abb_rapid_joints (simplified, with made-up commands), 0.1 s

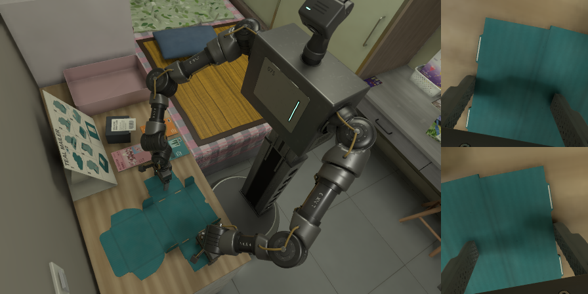R joints 57 22 -100 73 -55 -24 137, 492 -180 15, 7 3 -100, -1 -100 -4, 86. L joints 57 25 -98 74 -55 -24 133, 493 203 15, 7 -3 -100, -1 -100 3, 86. Torso joints 929. Base. Camera 750 399 1227, -41 -40 -82, -82 56 14
T_ROB_R: MoveAbsJ [57.4,21.6,-99.7,73.3,-55.0,-24.1,137.0], v10, fine, tool0;
T_ROB_R: g_MoveTo 85.8;
T_ROB_L: MoveAbsJ [56.6,24.6,-97.9,73.9,-54.8,-24.3,133.0], v10, fine, tool0;
T_ROB_L: g_MoveTo 85.9;
Set_torso [928.9];
Set_base [0.0,0.0,0.0];

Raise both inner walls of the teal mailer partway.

T_ROB_R: MoveAbsJ [58.2,21.0,-99.7,74.2,-56.5,-24.6,138.7], v60, fine, tool0;
T_ROB_R: g_MoveTo 84.0;
T_ROB_L: MoveAbsJ [57.1,24.5,-97.4,75.1,-56.0,-24.6,134.2], v60, fine, tool0;
T_ROB_L: g_MoveTo 84.0;
Set_base [-0.1,0.0,0.0];
